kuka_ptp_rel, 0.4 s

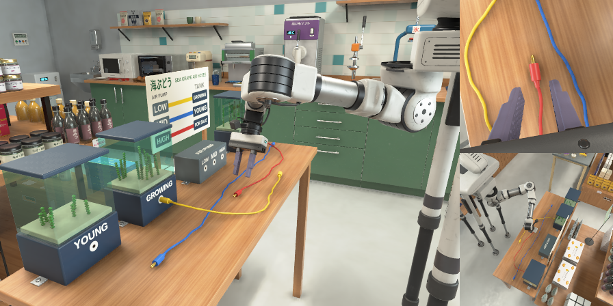R joints -45 105 105 119 -86 -97 -159, 664 21 65, 2 47 -88, 100 -5 0, 31. Torso joints 616. Base. Camera 287 915 459, 40 -86 -32, -91 -42 -1

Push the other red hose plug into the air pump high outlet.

PTP_REL {A1 0.05, A2 -0.34, A3 0.21, A4 0.03, A5 0.24, A6 -0.02, A7 -0.41}
